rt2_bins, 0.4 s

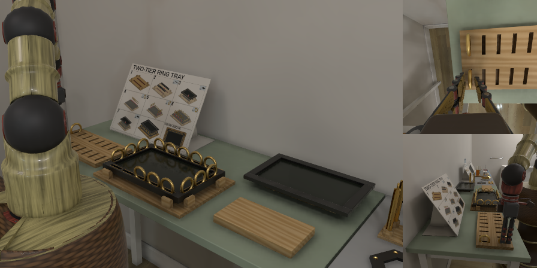R 387 635 36, -1 6 -100, 6 -100 -6, 24. Base. Camera -325 -807 635, 68 63 -37, 69 -73 2

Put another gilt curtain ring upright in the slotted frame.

0 128 128 129 128 128 128 255 128 128 128
